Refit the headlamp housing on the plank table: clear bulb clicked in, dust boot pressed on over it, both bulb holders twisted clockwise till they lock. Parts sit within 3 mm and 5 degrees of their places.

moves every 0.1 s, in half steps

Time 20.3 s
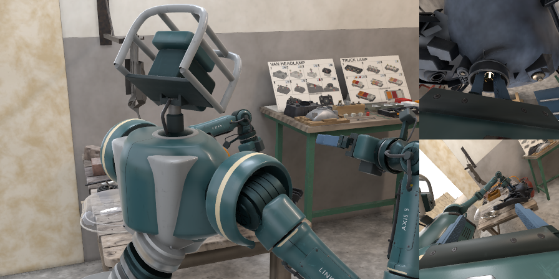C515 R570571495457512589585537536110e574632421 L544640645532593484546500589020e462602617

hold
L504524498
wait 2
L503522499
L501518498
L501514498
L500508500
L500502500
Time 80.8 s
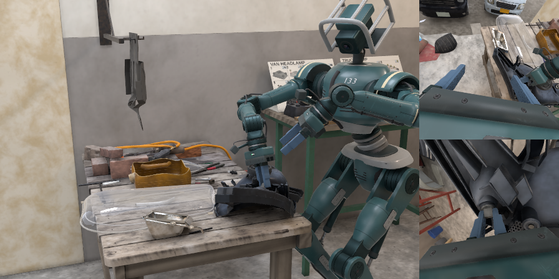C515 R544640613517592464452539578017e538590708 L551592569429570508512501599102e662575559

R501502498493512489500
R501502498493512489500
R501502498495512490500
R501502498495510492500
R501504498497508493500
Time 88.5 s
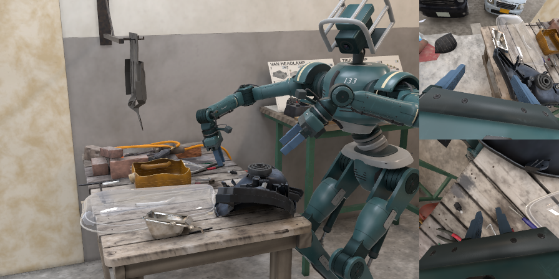C515 R510652716530595501480507402030e540590773 L550592569429570508512501599102e662575559

R507514565494460494500
R505510560495462492500
R507508554495466492500
R507508549496470495500
R508506545496474495500
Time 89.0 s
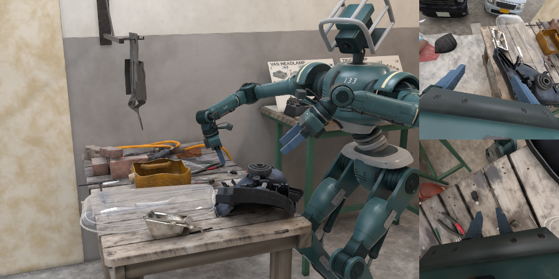C515 R512655731534594507512503401030e544589780 L550592569429570508512501599102e662575559

R506504536496476495500
R504504531496480495500
R505504526498484496500
R505502519499490497500
R503500511499494497500
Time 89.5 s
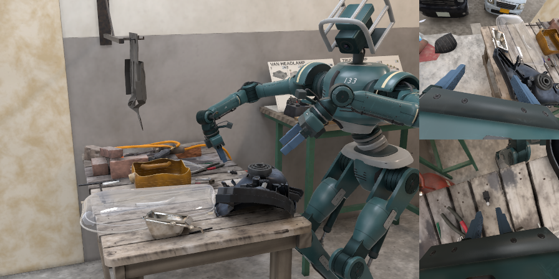C515 R513656738536593510526500403030e546588783 L550592569429570508512501599102e662575559

R501500506
R501500503500498500500
hold
hold
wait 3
R502506501
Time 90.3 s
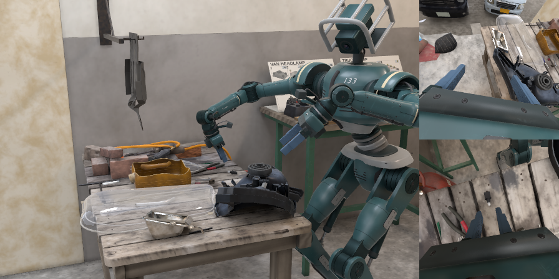C515 R513656739536593510527500404030e546588783 L550592569429570508512501599102e662575559

R503514502
R508524503
R512534503
R516542505
R516544505
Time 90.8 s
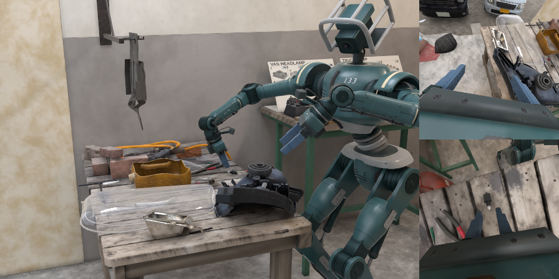C515 R516664740536593510527500404030e547590784 L550592569429570508512501599102e662575559

R516542505
R514536504
R510528504
R506520501
R506512501
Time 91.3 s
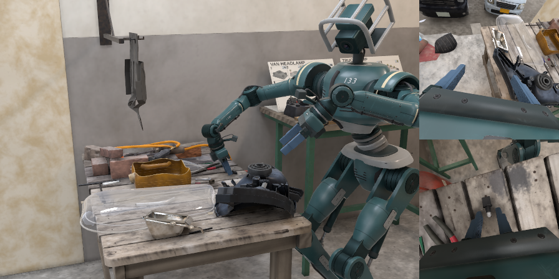C515 R518672740536593510527500404030e548592784 L550592569429570508512501599102e662575559

R504506500
hold
hold
R500500500501500498495
hold
R500500500500500500495
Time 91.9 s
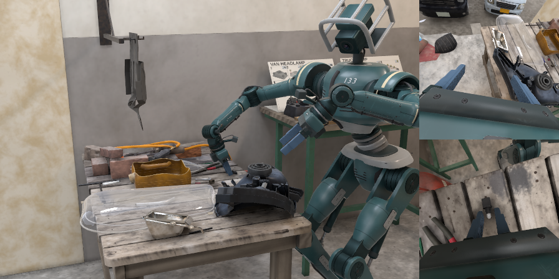C515 R519672740536592511527500404025e548592783 L550592569429570508512501599102e662575559

hold
R500500500500500500495
hold
R500500500500500500495
hold
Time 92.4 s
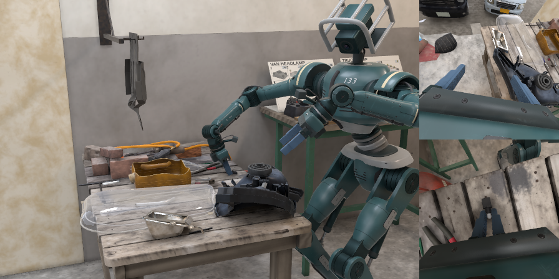C515 R519672740536593511527500404012e548592783 L550592569429570508512501599102e662575559

R500500500500500500497
hold
R500500500500500500497
R500500500500500500497
R500500500500500500497
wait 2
R498492499 L500498504499504502460
R497482501 L500498512495508504460
R496466500 L500496523493512507460
R497456498 L499494532490518513460
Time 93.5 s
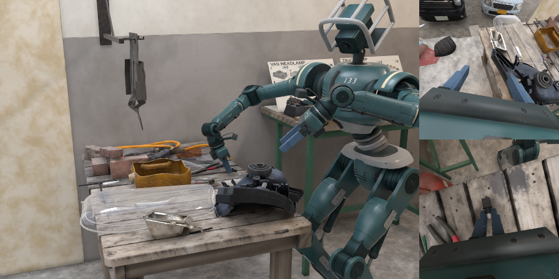C515 R519670740536593511527500404012e548591784 L550592571428569509515504599085e662575559

R499442490498504499500 L499492539486524515460
R504434479496508495500 L499490544483526516460
R511430462495514490500 L498490548485528517460
R518430448492518486500 L498492548485530517500
R527428434492524483500 L499492547484530518500
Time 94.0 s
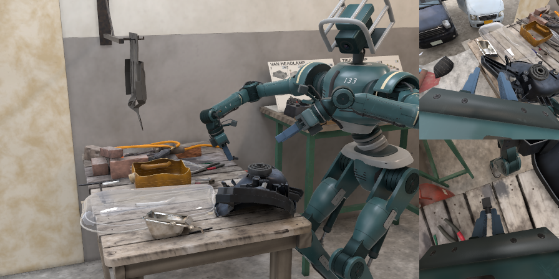C515 R520654735541591505520496402012e548587785 L550590582422560517535520591040e665576559

R530426425489528479500 L501490548482528517500
R532426421488530478500 L500490549482528517500
R531428420488530478500 L500490549485528517500
R532428418489530479500 L500492549485528517500
R530426417488530481500 L501492548485530517500
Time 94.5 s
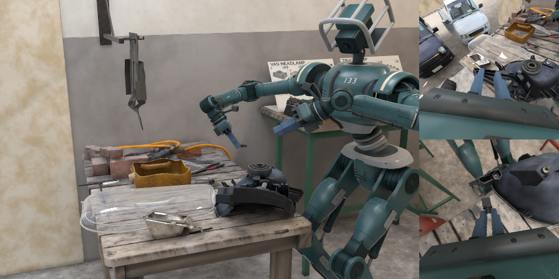C515 R528634715555582484493485401012e545587782 L550587595419551529553540575023e665578559

R529426419487530480500 L501490548484530518500
R531426420488532478500 L500490549484528518500
R529426419489532479500 L502492550482528517500
R528426421488530481500e492494490 L503492549483528516500
R526424420487530480500e490488489 L501492548485528517500
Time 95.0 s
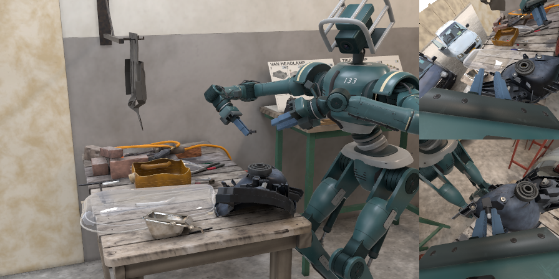C515 R537613691561567457460479411012e543586778 L550585609422544544562561549023e662580559

R526426420488530478500e492492490 L501492548484528518500
R526426420488530478500 L503492549484528518500
R527426422488530481500 L503492549483530516500
R523434432489528484500 L503494549483530516500
R517446442491524485500 L503492549484528518500
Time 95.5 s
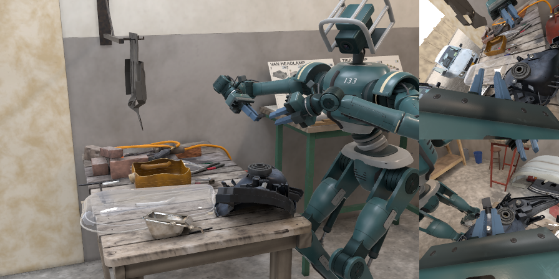C515 R543595673558552437436480425012e540584775 L550583620428540557562575525023e655583560

R511462460493516489500 L503494549484528518500
R509476475495510492500 L504494547483528516500
R503488488 L504494547483528516500
L504492547482528517500e465504507
L502494546484528518500e461500509
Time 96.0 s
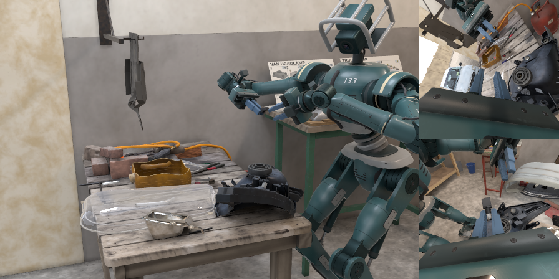C515 R546587665554545429427482434012e539584773 L552581635440540569550586495023e646585562

L502494546485528517500
L504494547485528517500
L504494547482528517500
L504494547482528517500
L503494544483528516500
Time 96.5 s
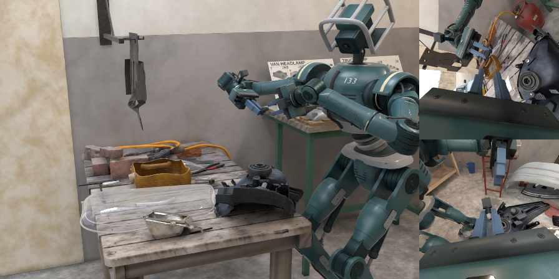C515 R546587665554545429427482434012e539584773 L552580647452542577532590470023e636586565

L505496538486524515500
L503496533490520513500
L502498523493514507500
L502498513495508504500
L501500506
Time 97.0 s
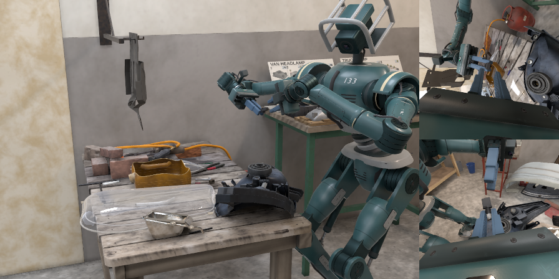C515 R546588665554545429428482434012e539584773 L553579654461546580518589458023e628586568

hold
hold
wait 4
L498502503
L495504509
L492506516499500497500
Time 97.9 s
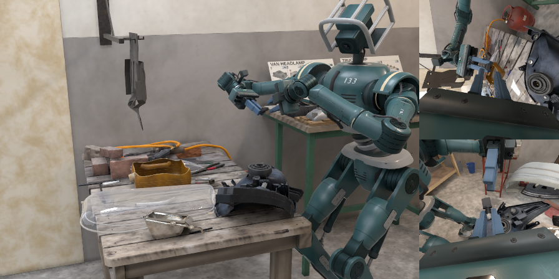C515 R546588665554545429428482434012e539584773 L553579655461546580518589458023e627586568

L488510523
L486512527499500497500
L488514528
L491512523
L493510519
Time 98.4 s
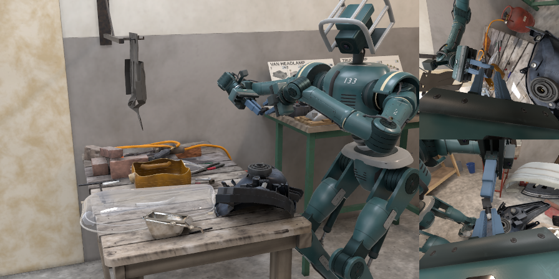C515 R546588665554545429428482434012e539584773 L550582662462547580519588457023e622586571

L494506510500498500500
L497504505
hold
hold
L500500500500500500477
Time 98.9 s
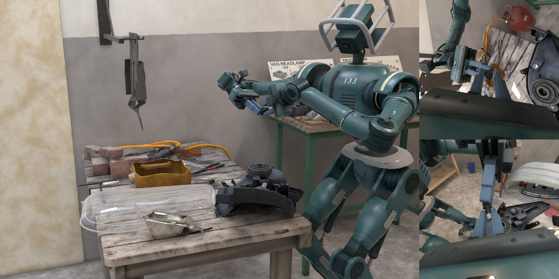C515 R546588665554545429428482434012e539584773 L549583663461547580520588458023e621586572

hold
hold
hold
hold
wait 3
R500500500500500500512
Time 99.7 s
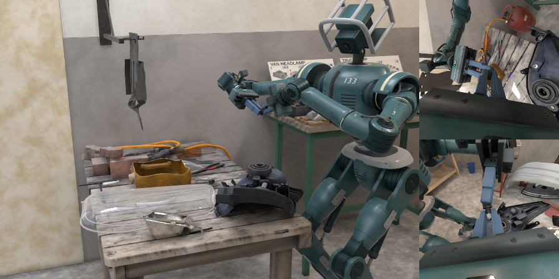C515 R546588665554545429427482434012e539584773 L549583663461547580520588458009e621586572

hold
hold
hold
R498498503
R496496507
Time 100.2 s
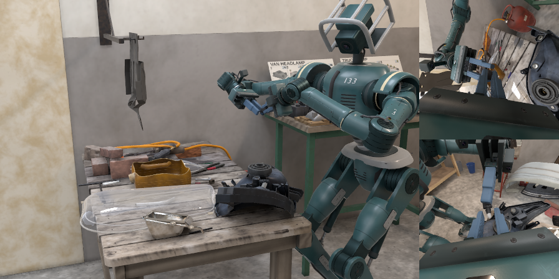C515 R546587665554545429428482433024e539584773 L549583663461547580520588458009e621586572

R490492513
R486488519
R483486524
R484486523
R488488516
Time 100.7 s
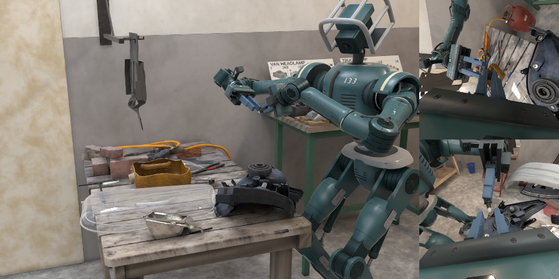C515 R542584671554545429427482434024e540583775 L549583663461547580520588458009e621586572

R492494509
hold
hold
R500500500
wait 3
R495494509 L501502498501496498500
R487488518 L502506497502492497500
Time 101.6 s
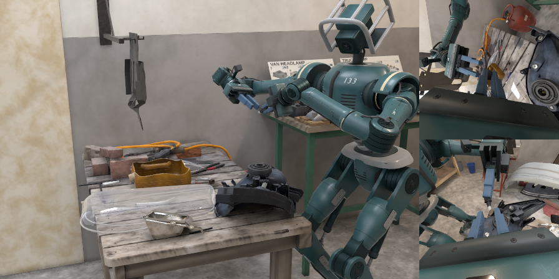C515 R540583672554545429427482434024e540582776 L549584663460547579521588458009e621586572

R479482527 L503512492502484497500
R477480530 L503518488503476495500
R479482530 L503522483504470493500
R484486523 L504526482506466490500e529488483
R490494513 L505526480506466490500
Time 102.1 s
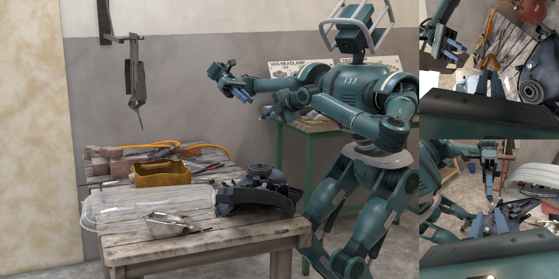C515 R535579679554545429427482434024e542581779 L549589660446547570534588467009e628585568

R498498503 L507526481505466489500
L508528479505464489500
L506528478506464490500
L506526478505464491500
L505526480504464490500
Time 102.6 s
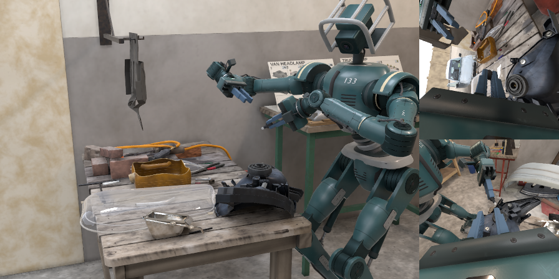C515 R535579679554545429427482434024e542581779 L551596654430549552550586485009e632588566

L505528480505462489500
L508528479506462490500
L509528477506464490500e496516507
L508528476506464490500
L506528478506464490500
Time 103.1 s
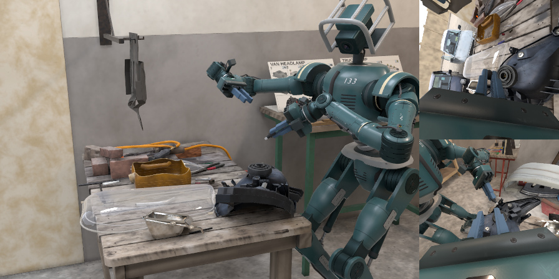C515 R535579679554545429427482434024e542581779 L553603648421554530558581508009e632593568

L508528479505464491500
L509528477504464490500
L512528477505462489500
L511528479505462489500
L511530479504464490500
